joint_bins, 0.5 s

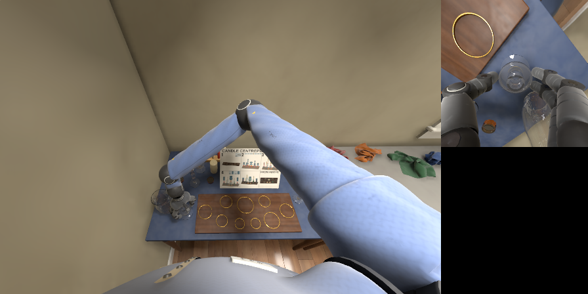R joints 79 -8 -124 99 -59 -15 68, 467 211 72, -1 0 -100, -62 78 0, 65, tips 0 -44 177, 15 43 178, -15 44 178. Torso joints 911. Base. Camera 138 -2 986, 68 -1 -74, -1 -100 0

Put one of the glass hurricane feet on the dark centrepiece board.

128 128 128 128 128 128 128 75 128 143 124 128 117 126 128 116 126 128 128 128 128
